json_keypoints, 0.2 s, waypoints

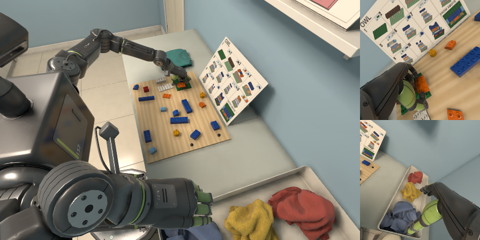R 370 -261 414, 0 0 -100, 100 0 0, 96, tips 15 -12 123, 21 106 124, 4 106 125, -13 107 122, -28 104 102. L 497 481 55, 0 -1 -100, -100 -5 0, 27, tips 16 -18 107, 17 -75 108, 6 -45 63, -10 -42 56, -22 -42 51. Base. Camera 377 -349 820, 7 59 -80, 99 -16 -3
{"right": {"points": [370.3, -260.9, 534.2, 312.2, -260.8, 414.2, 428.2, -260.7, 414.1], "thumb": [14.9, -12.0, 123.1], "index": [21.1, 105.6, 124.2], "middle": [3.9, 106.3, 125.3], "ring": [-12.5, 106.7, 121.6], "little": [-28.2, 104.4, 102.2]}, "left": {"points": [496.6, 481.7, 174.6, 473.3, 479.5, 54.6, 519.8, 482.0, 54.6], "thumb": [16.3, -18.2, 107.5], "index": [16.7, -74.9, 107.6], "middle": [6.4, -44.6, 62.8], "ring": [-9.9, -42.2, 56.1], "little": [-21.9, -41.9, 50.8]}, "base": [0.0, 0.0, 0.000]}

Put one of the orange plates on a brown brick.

{"right": {"points": [370.1, -261.5, 534.1, 312.1, -261.3, 414.1, 428.1, -261.2, 414.1]}, "left": {"points": [507.6, 515.8, 166.6, 492.8, 513.7, 46.5, 523.8, 516.9, 46.7], "thumb": [16.6, -30.2, 103.7], "index": [18.4, -62.6, 103.0], "middle": [6.4, -44.6, 62.7], "ring": [-10.4, -41.6, 56.7], "little": [-21.5, -41.9, 50.7]}, "base": [0.2, -0.6, -0.001]}
